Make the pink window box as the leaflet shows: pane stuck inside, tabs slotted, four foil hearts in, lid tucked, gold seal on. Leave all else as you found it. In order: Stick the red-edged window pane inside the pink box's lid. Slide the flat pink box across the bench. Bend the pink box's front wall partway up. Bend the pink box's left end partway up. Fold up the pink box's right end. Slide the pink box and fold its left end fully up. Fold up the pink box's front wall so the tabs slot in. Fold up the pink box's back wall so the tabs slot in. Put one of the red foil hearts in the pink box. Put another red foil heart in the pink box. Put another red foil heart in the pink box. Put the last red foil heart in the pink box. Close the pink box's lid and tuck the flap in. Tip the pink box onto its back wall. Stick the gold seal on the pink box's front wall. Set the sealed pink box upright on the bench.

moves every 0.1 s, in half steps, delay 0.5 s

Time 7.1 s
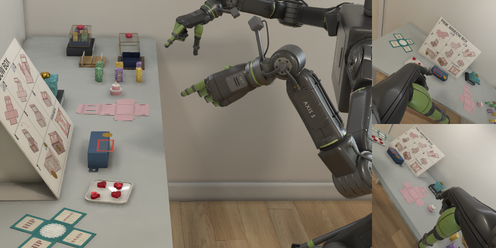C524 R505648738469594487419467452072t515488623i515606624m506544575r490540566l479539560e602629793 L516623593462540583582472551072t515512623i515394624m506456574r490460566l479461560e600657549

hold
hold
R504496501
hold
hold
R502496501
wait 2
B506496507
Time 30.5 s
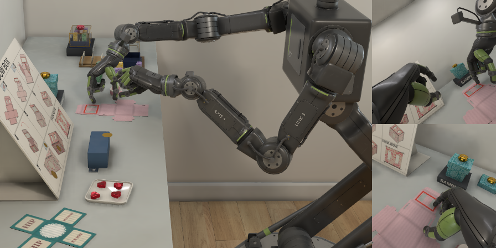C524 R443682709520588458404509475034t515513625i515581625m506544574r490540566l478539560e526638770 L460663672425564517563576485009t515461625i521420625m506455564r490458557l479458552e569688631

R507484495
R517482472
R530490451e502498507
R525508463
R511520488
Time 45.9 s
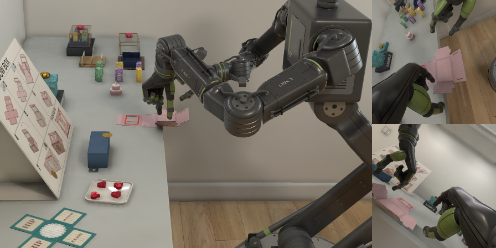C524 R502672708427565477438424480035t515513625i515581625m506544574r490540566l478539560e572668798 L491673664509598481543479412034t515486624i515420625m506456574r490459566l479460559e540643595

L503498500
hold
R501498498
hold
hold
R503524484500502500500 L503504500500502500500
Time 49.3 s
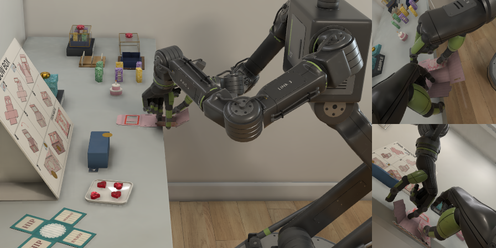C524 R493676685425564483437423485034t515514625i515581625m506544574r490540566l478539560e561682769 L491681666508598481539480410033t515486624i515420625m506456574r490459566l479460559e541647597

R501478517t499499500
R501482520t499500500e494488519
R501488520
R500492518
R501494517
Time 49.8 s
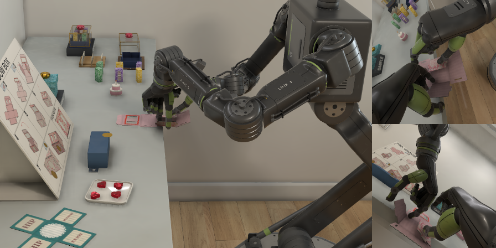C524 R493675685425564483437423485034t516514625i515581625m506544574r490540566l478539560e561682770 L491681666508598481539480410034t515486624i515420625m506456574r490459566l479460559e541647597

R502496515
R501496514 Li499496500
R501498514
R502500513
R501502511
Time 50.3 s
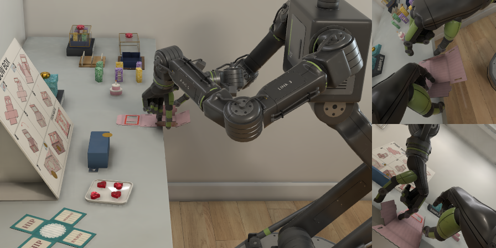C524 R493672690425564483437423486035t515513625i515581625m506544574r490540566l478539560e560679774 L491681666508598481539480410033t515486624i515420625m506456574r490459566l479460559e541647597

R501502511
Li500496500
hold
hold
R501496493
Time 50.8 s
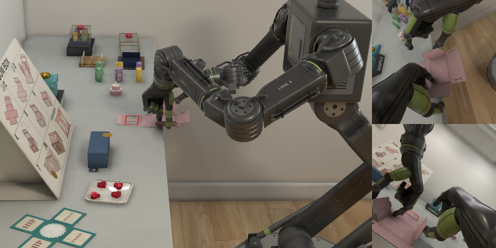C524 R493671694425564483437423485035t515513625i515581625m506544574r490540566l478539560e562678778 L491681666508598481539480410033t515486624i515420625m506456574r490459566l479460559e541647597

R502494486
R504496480500498500500 Li500496501
R503498479
R501504474e489506477
R501508474
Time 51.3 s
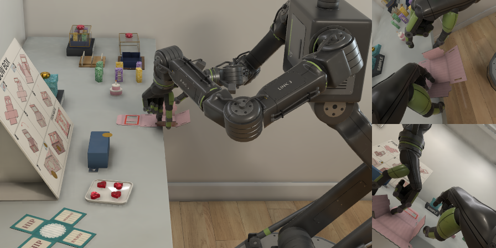C524 R493672695425564483437423486035t515513625i515581625m506544574r490540566l478539560e563678779 L491681666508598481539480410033t515486624i515420625m506456574r490459566l479460559e541647597

R503510476
R503512481
R503512487
R502512491
R501514493 Li501496500
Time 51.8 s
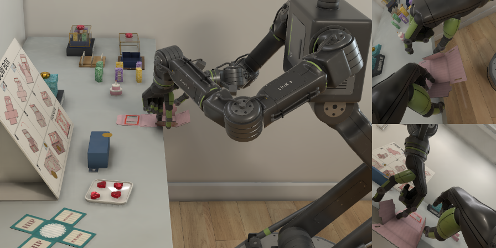C524 R493672690426564482437423485035t515513625i515581625m506544574r490540566l478539560e561680775 L491681666508598481539480410033t515486624i515420626m506456574r490459566l479460559e541647597

R502512494t501500500
R503508497
hold
hold
Li500496499
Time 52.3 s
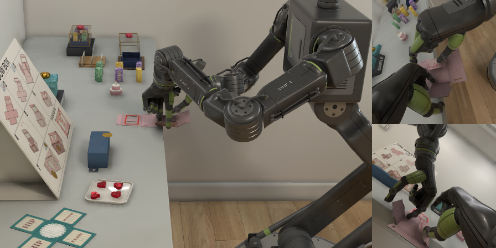C524 R493675685426564482437423485034t514513625i515581625m506544574r490540566l478539560e561682770 L491681666508598482539480410033t515486624i515420626m506456574r490459566l479460559e541647597

Rt501498500
R500496500
R500488506
R502480510t501498500 Li499496501
R501478514t500499500
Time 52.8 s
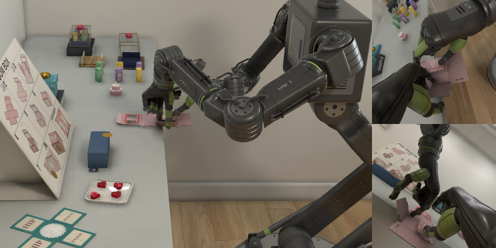C524 R493677684426564482437424485033t515515624i515581625m506544574r490540566l478539560e562682770 L491681666508598481539480410033t515486624i515420626m506456574r490459566l479460559e541647597

R501478517
R501484520e494488519
R500488521
R500490518
R501492517
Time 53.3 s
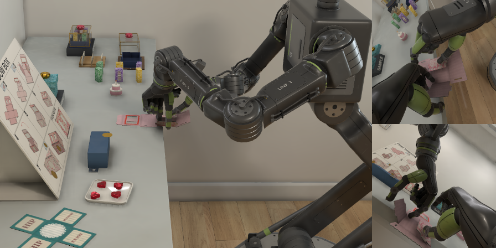C524 R493675685426564482437424485034t515513624i515581625m506544574r490540566l478539560e561682770 L491681666508598481539480410034t515486624i515419625m506456574r490459566l479460559e541647597

R502496515
R501498514
R502498513 Li500496501
R502500513
R501502511
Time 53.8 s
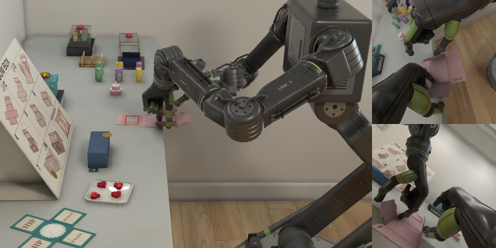C524 R493672690426564482437424485035t515513624i515581625m506544574r490540566l478539560e560679775 L491681666508598481539480410033t515486624i515420625m506456574r490459566l479460559e541647597

R501502511
Li500496500
hold
hold
R499478504503494497500 L504478498498494499500i500496499
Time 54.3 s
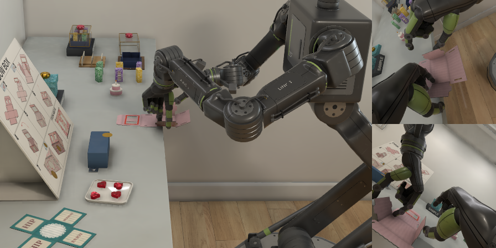C524 R493671694426564482437424485035t515513624i515581625m506544574r490540566l478539560e562678779 L491681666508598482539480410033t515486624i515420626m506456574r490459566l479460559e541647597

R495460509505486494500 L506452500498488499500
R493462508509482487500e461448532 L503446500499486502500i500500499
R495476503516482479500 L504462498500486503500i500503500
R494484500518482476500 L501474496508484509500
R492486501518482473500 L501480493514482518500e522504466
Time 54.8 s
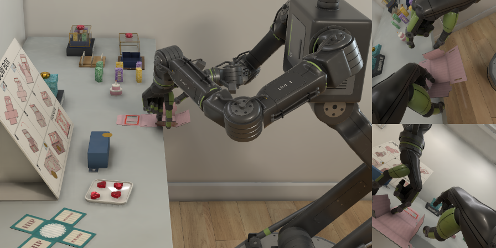C524 R493672695426564482437423485035t515513624i515581625m506544574r490540566l478539560e563678780 L491681666508598482539480410033t515486624i515420626m506456574r490459566l479460559e541647597

R489490501518482473500 L502484491518480522500
R490492499520482475500 L501488490518480522500
R489494501520482475500 L499492489517482523500
R486496501518482473500 L495492488519482524500
R484500500518482473500 L493496486520482523500
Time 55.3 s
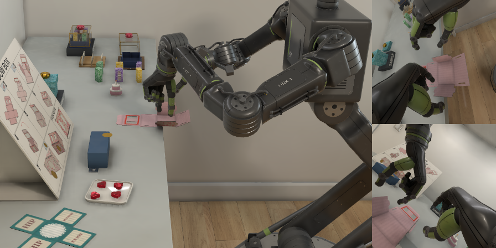C524 R491665696439576479431436467035t515513624i515581625m506544574r490540566l478539560e553665787 L492671665508598484550483415034t515486624i515419625m506456574r490459566l479460559e540643595

R484502497518482473500 L492498485518480522500
R486502498518482473500 L493500486517480523500
R486504498517482475500 L495500488519482524500
R487506497517482475500 L496502489519482524500
R488508495520482475500 L498502490519480524500
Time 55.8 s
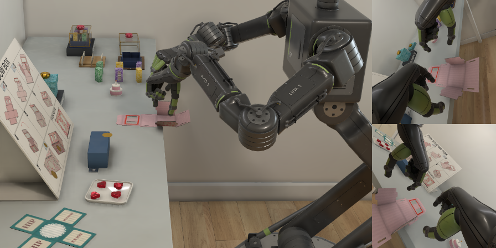C524 R488664697463592486425462446035t515513624i515581625m506544574r490540566l478539560e542651788 L490668663487599500566509425034t515487624i515420625m506456574r490459566l479460559e550648585

R490508494520482475500 L497502492517480523500
R490510494517482475500 L495502490517480523500
R492512493517484475500 L495502490519480524500
R494514492517484478500 L497502492519482524500
R495516490511490488500 L495502493519482524500
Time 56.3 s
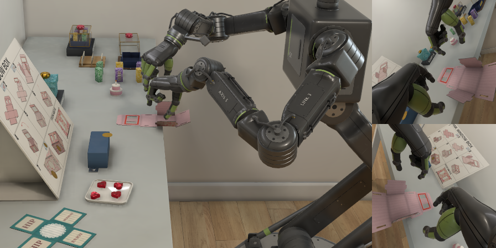C524 R484666697488599499430490429035t515513624i515581625m506544574r490540566l478539560e534641783 L487668660465593513573536442034t515487624i515420625m506456574r490459566l479460559e561656579

R498522490 L494502492517480523500
R496536486500500500500e498510487 L494502492517480523500
R495544482 L495500493517482523500
R495530488 L498500496511488515500
R500510494
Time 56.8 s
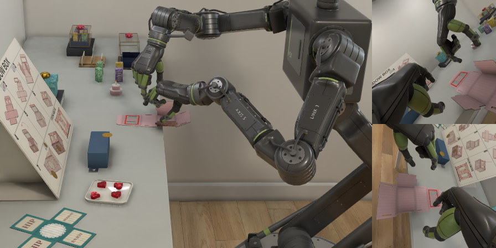C524 R482670696510598516444519419035t515513624i515581625m506544574r490540566l478539560e526636771 L485669657443580519572560464034t515487624i515420625m506456574r490459566l479460559e574669581

hold
hold
hold
hold
hold
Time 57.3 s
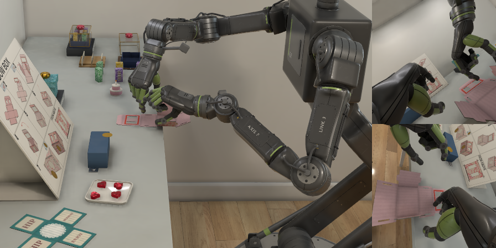C524 R481678692512598517446521419035t515513624i515581625m506544574r490540566l478539560e525639767 L483670655427565519563576484034t515487624i515420625m506456574r490459566l479460559e586683593

R502498504
hold
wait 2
R504506501 L496500499
R506516502 L490500499
R505520504 L489500501
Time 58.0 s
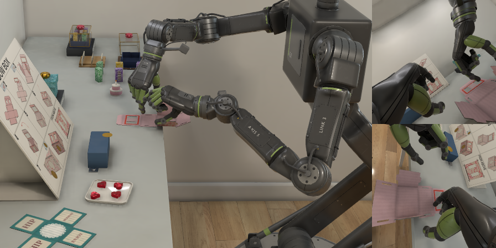C524 R481679692512598517446521419035t515513624i515581625m506544574r490540566l478539560e526639767 L482670655426564519562577485034t515487624i515420625m506456574r490459566l479460559e586683593

R500518503 L487500502
R487510502 L487500502
R473506503 L489498501
R465506501 L487500499
R463504499 L487502499
R465504501i499506501 L489500501500498500500
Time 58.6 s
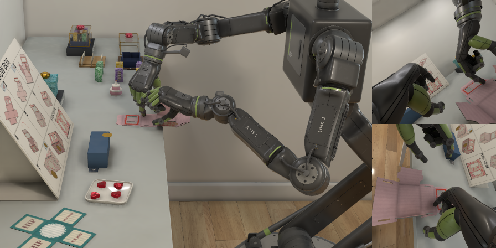C524 R482681692512598517446521419035t515513624i515581625m506544574r490540566l478539560e526640768 L481670654426564518562577485034t515487624i515420625m506456574r490459566l479460559e585683593

R463504502i499507501 L489500501
R463504502i499508501 L487500499
R463504502i499508501 L487500499
R463506499i498509500 L489500501e489492498
R465506501i498509500 L489500501
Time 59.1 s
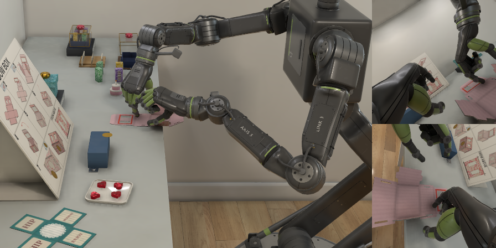C524 R475683692511598517446520418032t515513624i516576625m506544574r490540566l478539560e525640764 L477670654426564519562577485034t515487624i515420625m506456574r490459566l479460559e582683594

R465506501i498509500 L487500499
R466506502i498509500 L489500501
R479506503 L493498502
L499498502
Ri499508500
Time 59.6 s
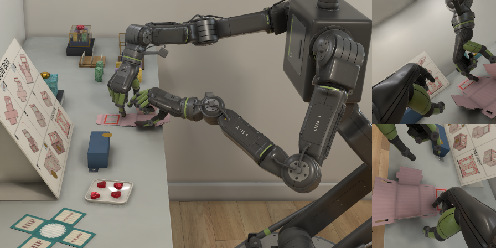C524 R465683692511598516446520418033t515513624i516577626m506544574r490540566l478539560e523638757 L473671654426564518563577486034t515487624i515420625m506456574r490459566l479460559e580682595

hold
Ri499508500 L499502502
L496518507500502500500
L492530515500504500500
Ri499508500 L496522523
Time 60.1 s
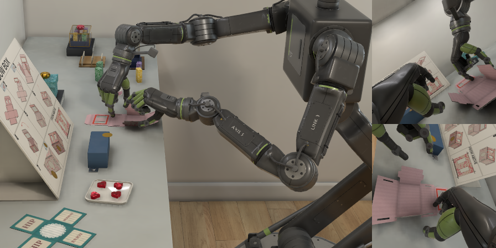C524 R458683691511598516446520418034t515513624i515580625m506544574r490540566l478539560e521636751 L471671654426564518563577486034t515487624i515420625m506456574r490459566l479460559e578682596

L499506528
L500496524500494500500
L501490517500490500500
L502484515499492502500
L502478515
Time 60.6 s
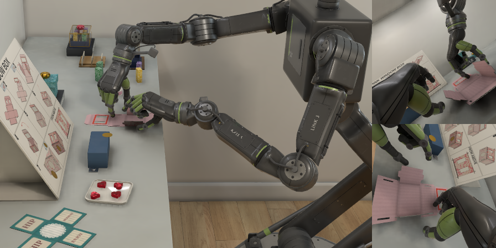C524 R458683691511598516446520418034t515513624i515580625m506544574r490540566l478539560e521636751 L470675656426564519562577485034t515487624i515420625m506456574r490459566l479460559e578683598

L501476520
L500480524
L500488530
L501494533
L501502533
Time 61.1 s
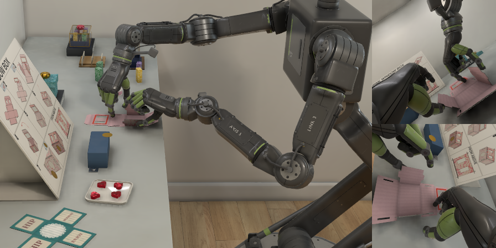C524 R458683691511598516446520418034t515513624i515580625m506544574r490540566l478539560e521636751 L469674661425564515563577487034t515487624i515420625m506456574r490459566l479460559e577686605

L500506530
L503512524
L503514518e499504513
L501512514
L499510510
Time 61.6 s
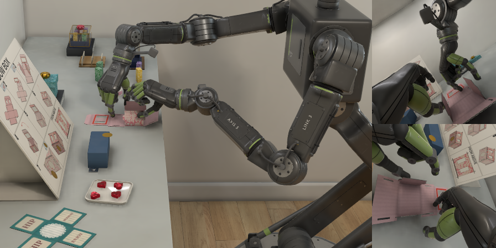C524 R458683691511598516446520418034t515513624i515580625m506544574r490540566l478539560e521636751 L469671668425564515563577487034t515487624i515420625m506456574r490459566l479460559e574687611

L499512507
L500512506
L502508504t500501500
L502502501
hold
